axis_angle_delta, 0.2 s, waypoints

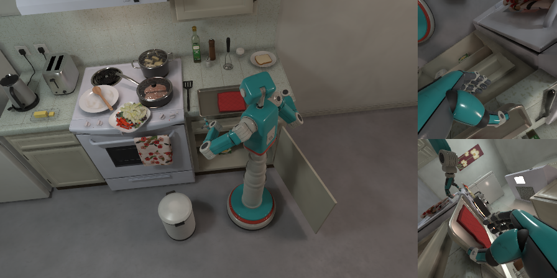R 171 -262 964, 50 41 -76, 59 48 65, 39, tips 10 7 82, 14 55 83, 3 57 83, -8 55 80, -18 56 72. L 390 54 908, 93 -36 -2, 3 4 100, 44, tips 10 -4 82, 14 -58 82, 3 -58 83, -8 -58 80, -18 -60 72. Camera -499 966 2346, 42 -45 -79, -77 -64 -5

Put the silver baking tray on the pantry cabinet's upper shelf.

right position: 0.0 0.1 -0.1; rotation: 0.05 0.83 0.56 0.2; gripper: 3.1; thumb: 0.0 0.9 0.0; index: 0.0 -0.4 0.0; middle: 0.0 -0.4 0.0; ring: 0.0 0.0 0.0; little: 0.0 0.0 0.0
left position: -2.6 -2.8 0.4; rotation: 0.06 -0.11 -0.99 14.1; gripper: 4.4; thumb: 0.0 0.0 0.0; middle: 0.0 0.0 0.0; ring: 0.0 -0.1 0.0; little: 0.0 0.0 0.1
